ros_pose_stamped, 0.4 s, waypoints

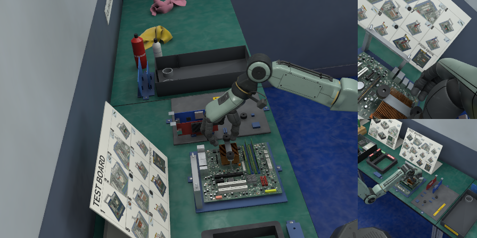R 637 16 82, 0 0 -100, 98 21 0, 37, tips 15 24 150, 31 80 150, 8 81 150, -13 48 80. Base. Camera 490 1070 991, 20 -77 -61, -98 -16 -12
pose: {position: {x: 0.6367, y: 0.0165, z: 0.0821}, orientation: {x: -0.627, y: -0.779, z: 0.001, w: 0.000}}
gripper: {position: 0.0374}
thumb: {thumb_x: 0.0146, thumb_y: 0.0242, thumb_z: 0.1496}
index: {index_x: 0.0309, index_y: 0.0804, index_z: 0.1496}
middle: {middle_x: 0.0084, middle_y: 0.0809, middle_z: 0.1499}
ring: {ring_x: -0.0135, ring_y: 0.0482, ring_z: 0.0796}
base: {forward: 0.0000, left: 0.0000, turn_left: 0.000}

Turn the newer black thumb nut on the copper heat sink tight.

pose: {position: {x: 0.6675, y: 0.0131, z: 0.0814}, orientation: {x: -0.628, y: -0.778, z: 0.000, w: 0.000}}
gripper: {position: 0.0285}
thumb: {thumb_x: 0.0225, thumb_y: 0.0335, thumb_z: 0.1488}
index: {index_x: 0.0304, index_y: 0.0812, index_z: 0.1496}
middle: {middle_x: 0.0084, middle_y: 0.0812, middle_z: 0.1499}
ring: {ring_x: -0.0135, ring_y: 0.0482, ring_z: 0.0797}
base: {forward: -0.0001, left: 0.0000, turn_left: 0.001}
